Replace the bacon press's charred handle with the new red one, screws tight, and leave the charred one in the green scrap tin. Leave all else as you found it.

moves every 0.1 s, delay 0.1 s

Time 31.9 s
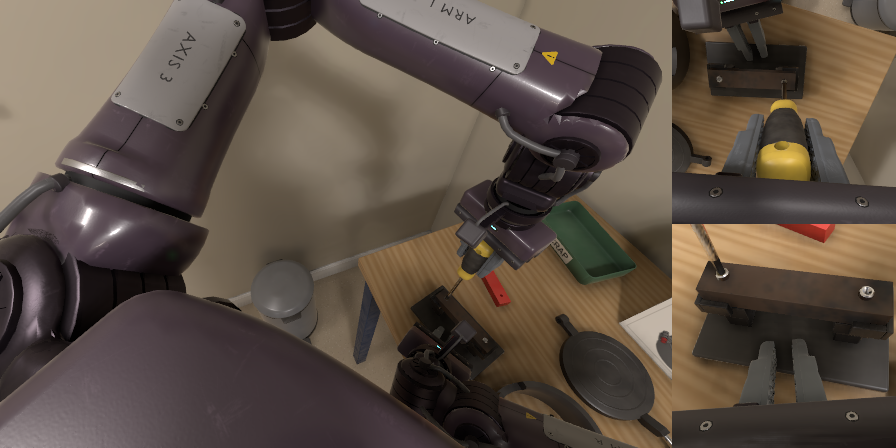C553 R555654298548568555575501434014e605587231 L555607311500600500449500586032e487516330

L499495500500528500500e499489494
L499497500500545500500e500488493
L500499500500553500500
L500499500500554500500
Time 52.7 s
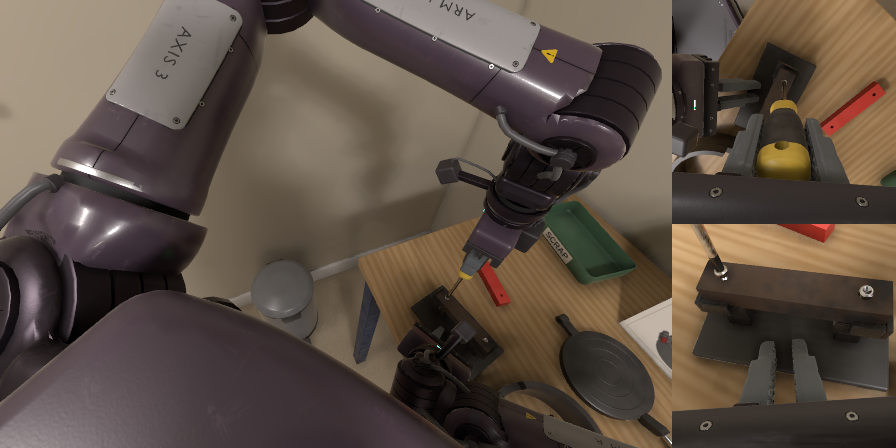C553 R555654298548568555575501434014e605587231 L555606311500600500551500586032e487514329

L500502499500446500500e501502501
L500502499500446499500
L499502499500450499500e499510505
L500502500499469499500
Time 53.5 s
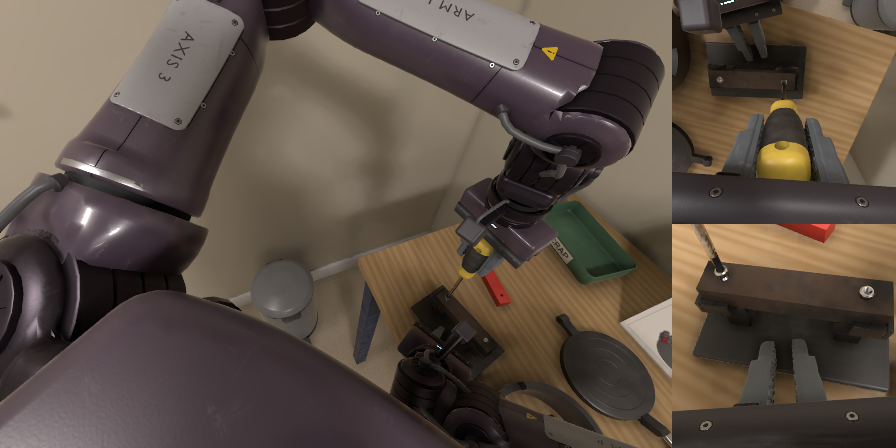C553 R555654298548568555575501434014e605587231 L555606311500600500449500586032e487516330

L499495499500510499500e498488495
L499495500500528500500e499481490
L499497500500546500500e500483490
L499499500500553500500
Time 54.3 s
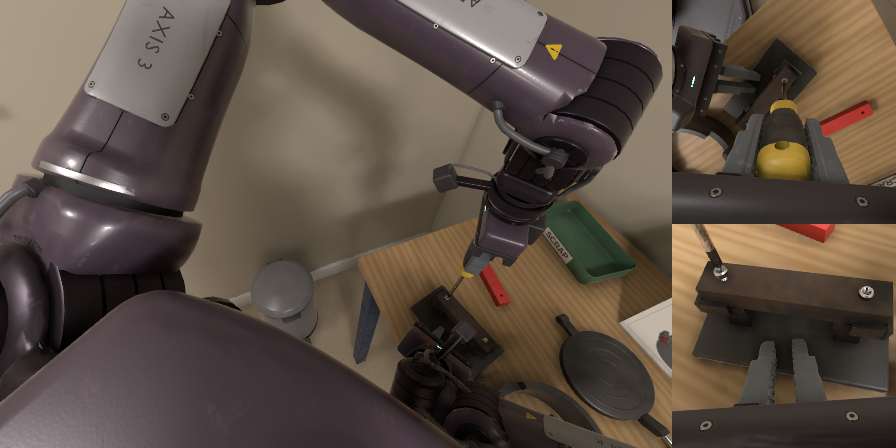C553 R555654298548568555575501434014e605587231 L554605311500600500547500588032e486507325

L501499501501554500500e503487489
L501499500500555500500
L501499499500555500500
L500499500500554500500e503488486
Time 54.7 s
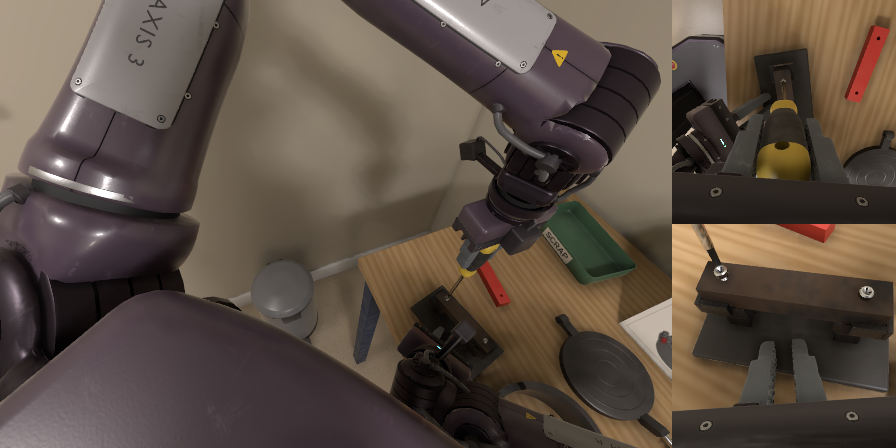C553 R555655298548569555575501434014e605587231 L555605312500600500597500524032e487502321

L500500500500554500500
L501500499500554500500
L500500499500554500500
L500499499500555500500e502495493
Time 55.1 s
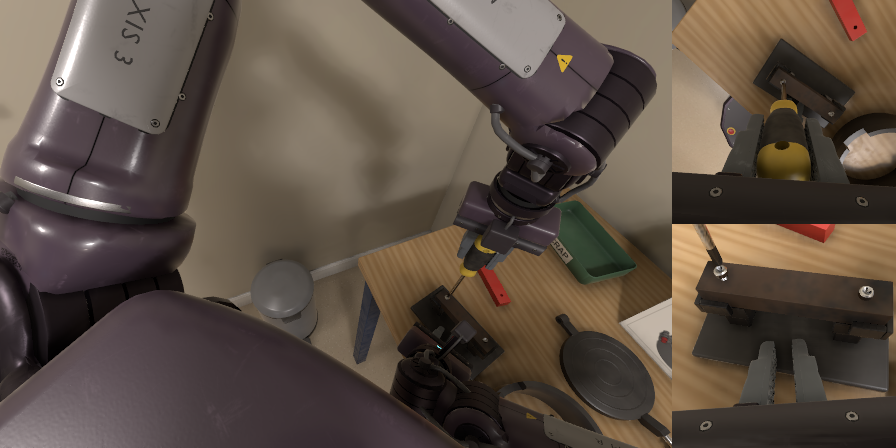C553 R555654298548568555575501434014e605587231 L555605311500600500584500445032e488497315

L500499499500555500500e502497496
L500499499500554500500e502500499
L499500499500554500500e501500499
L499500499500554500500e501500499
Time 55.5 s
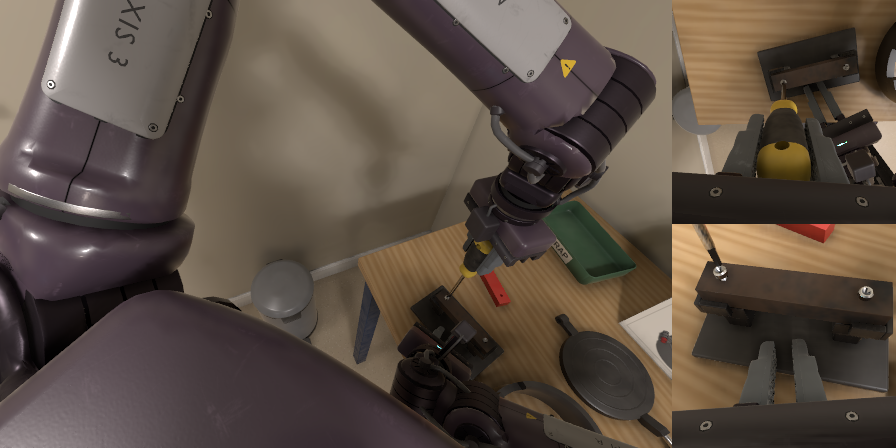C553 R555654298548568555575501434014e605587231 L555605311500600500515500401032e488495313

L499499499500554500500e501500499
L499499499500554500500e501500500
L499500499500552500500e501502501
L499504499500540500500
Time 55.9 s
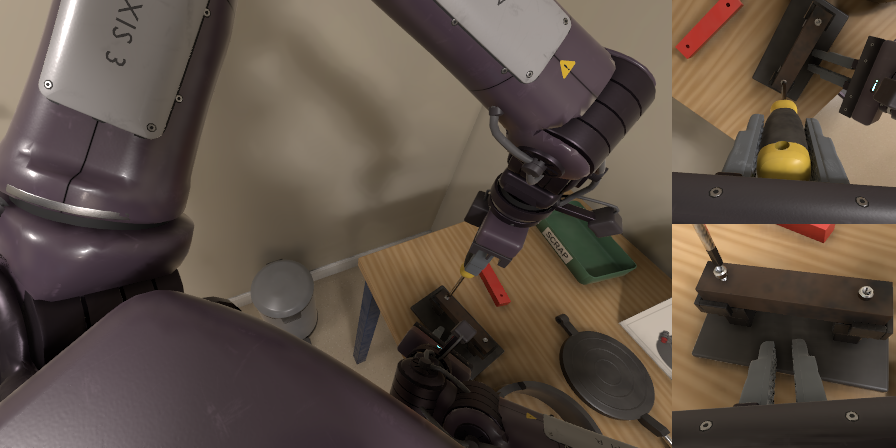C553 R555654298548568555575501434014e605587231 L555605311500600500438500422032e488495312

L499506500500522500500e503507505
L500504500500490500500e501513514
L500502500499462500500
L500501501499449499500
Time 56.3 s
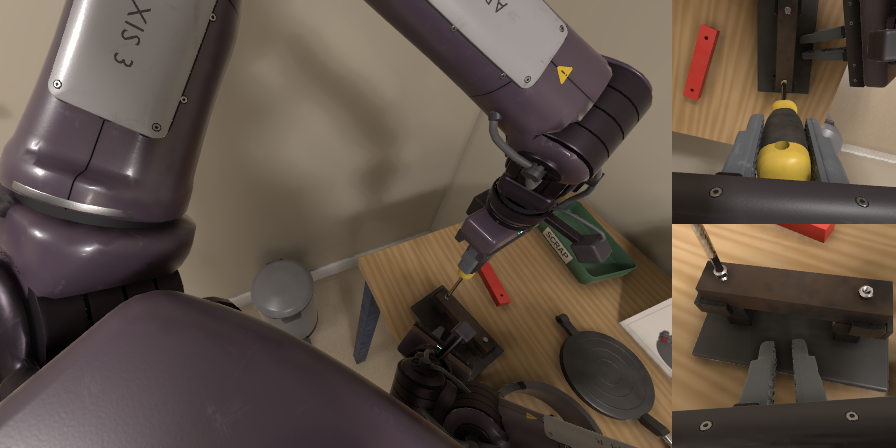C553 R555654298548568555575501434014e605587231 L555606311500600501423500436032e489498317

L500501501499447499500
L500501500500447499500
L500501500500446500500
L500501500499446500500e499513511
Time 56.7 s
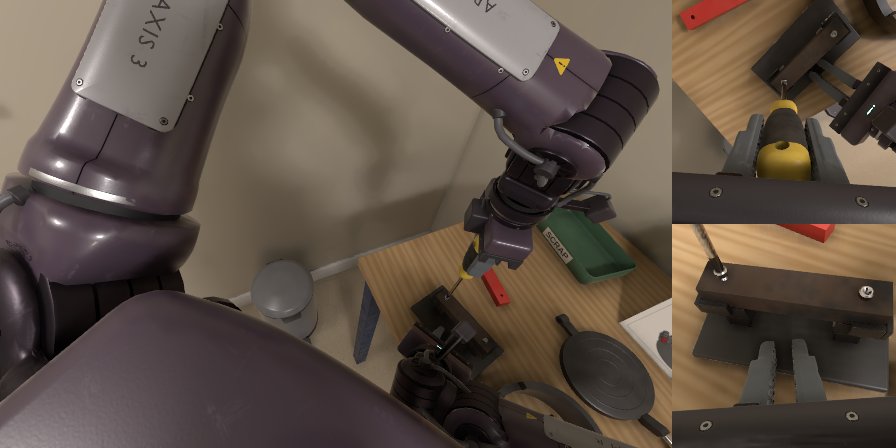C553 R555654298548568555575501434014e605587231 L555606311500600501481501402032e488503321

L500501500499447499500
L499501500500447499500
L499501500500447499500
L500501500499447499500e499509506
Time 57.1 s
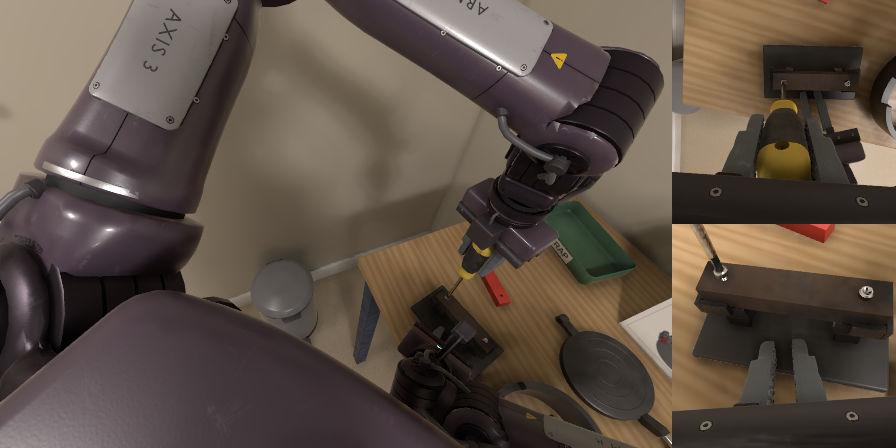C553 R555654298548568555575501434014e605587231 L555606311500600501565501424032e487510327

L500501500499447500500
L500502500500447500500
L499502499500446499500e499512507
L499501500500446499500e499504503
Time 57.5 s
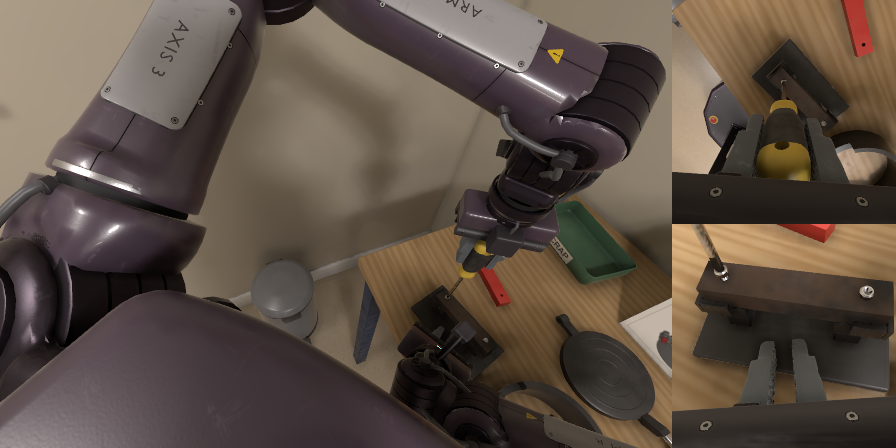C553 R555654298548568555575501434014e605587231 L555606311499600500599501484032e487513328

L499501500499447499500e500502501
L499502499499447500500e500503502
L500502499500447500500e501501500
L500501499500448500500e501501500
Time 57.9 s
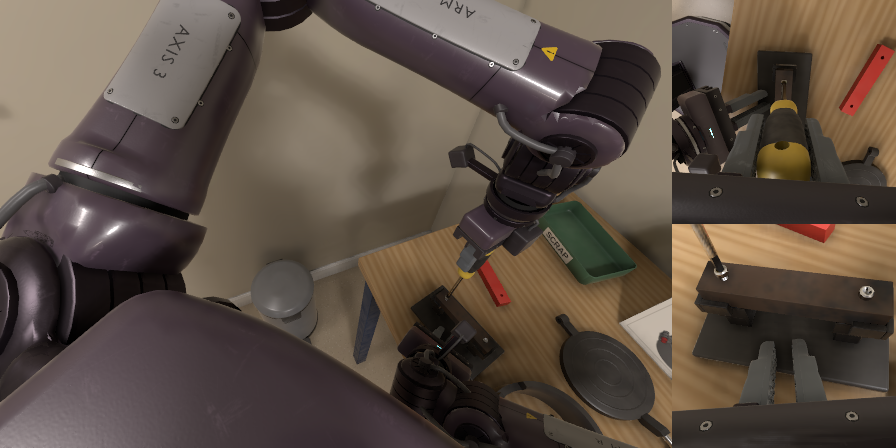C553 R555654298548568555575501434014e605587231 L555606311500600500574500568032e487514329

L499501499500448500500e500500500
L499501499500447500500e500502501
L499501499500447500500e500500500
L500501499500447500500e501502501
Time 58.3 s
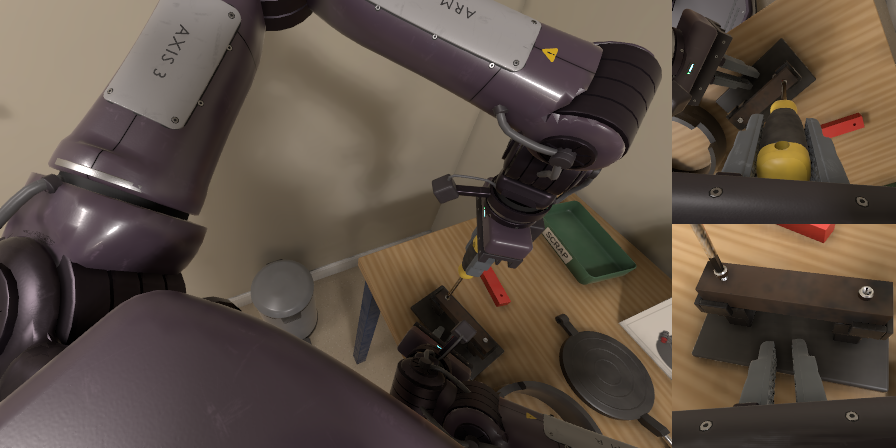C553 R555654298548568555575501434014e605587231 L555606311500600500514500599032e486514329

L500501499500451500500
L500501499500470500500
L499501500500489500500
hold
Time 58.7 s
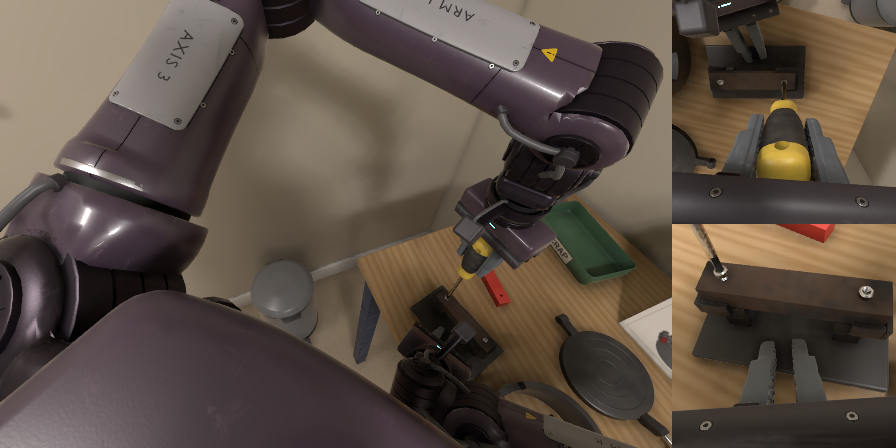C553 R555654298548568555575501434014e605587231 L555606311500600500449500586032e486516330

hold
L499498499500505500500
L499495499500511500500e499493496
L499495500500525500500e499490495
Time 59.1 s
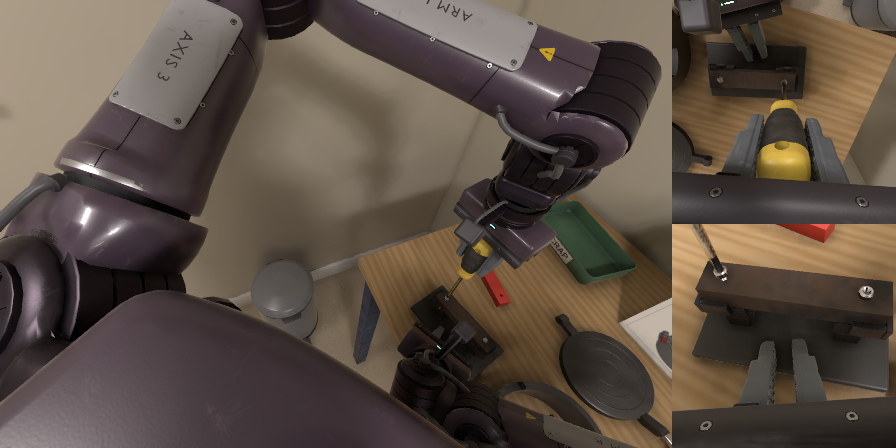C553 R555654298548569555575501434014e605587231 L554606311500600500452500588032e486514330

L499497500500539500500e500490494
L500499500500546500500
L500500500500547500500
L500499501500546500500e501489493
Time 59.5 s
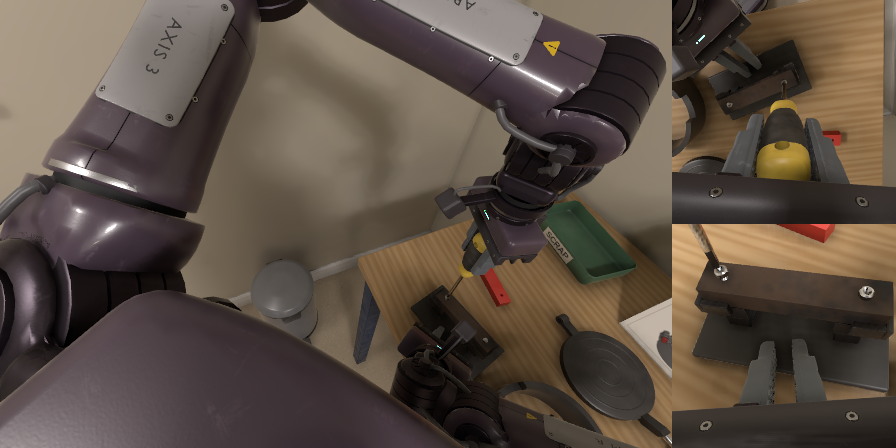C553 R555654298548568555575501434014e605587231 L554604311500600500500500600032e486511328

L500499501500546500500
L501500500500547500500
L501500500500545500500e502490492
L500503501500535500500
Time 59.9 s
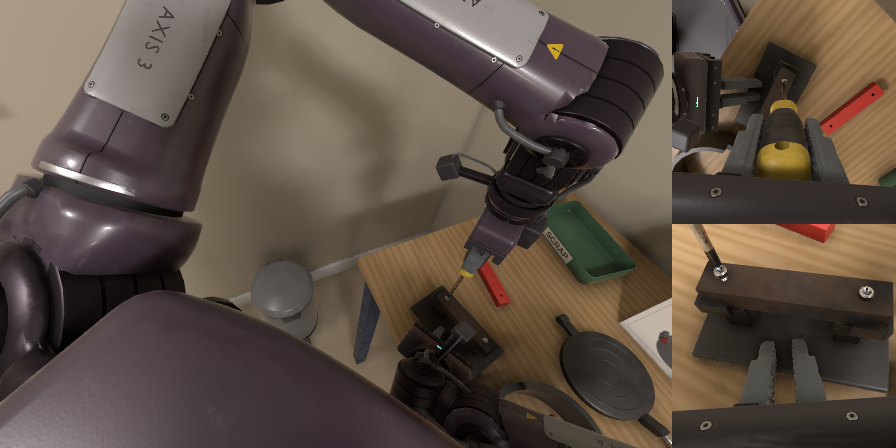C553 R555654298548568555575501434014e605587231 L555605311500600500566500575032e486507325

L500506501501519499500
L500505499500489499500
L499502499500461500500e501510507
L499501499500448500500
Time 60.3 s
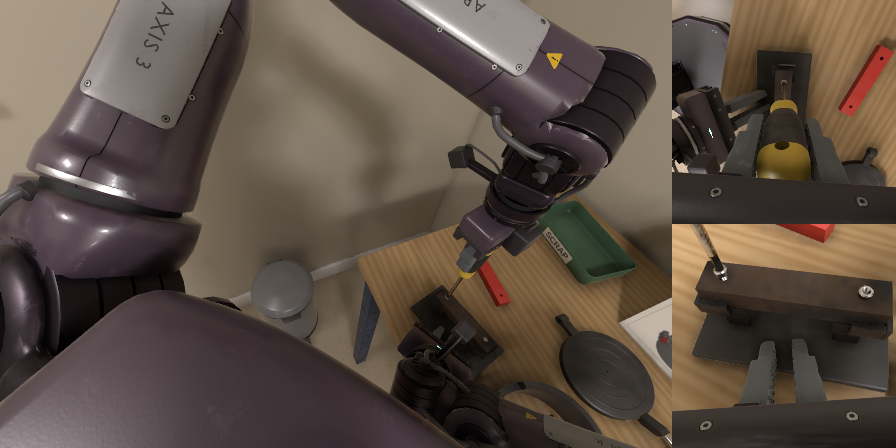C553 R555654298548568555575501434014e605587231 L555606312500600500581500558032e487506324

L499501499500445500500e499513509
L499501499500446500500
L499501499500446499500
L500501499499446499500e500513508
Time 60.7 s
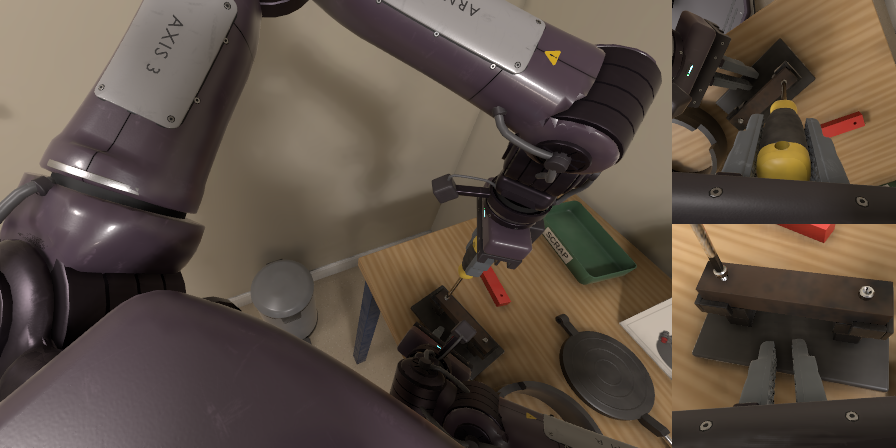C553 R555654298548568555575501434014e605587231 L554606311500600501515499599032e486511328

L500501499499449500500
L500501499499468500500
L500501499500488500500
hold
